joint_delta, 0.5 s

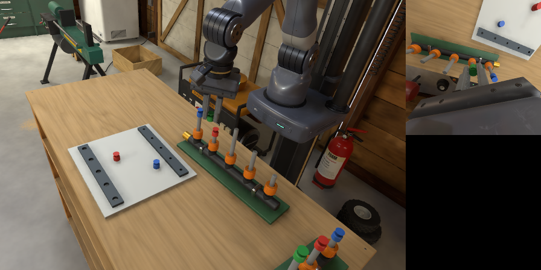R joints -10 30 86 -1 64 154, 500 73 185, 0 -1 -100, 58 -81 1, 18. Torso joints 520. Base. Camera 920 519 577, -53 -59 -60, -79 61 10

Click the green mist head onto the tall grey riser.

R410468537503497565482 B500500500
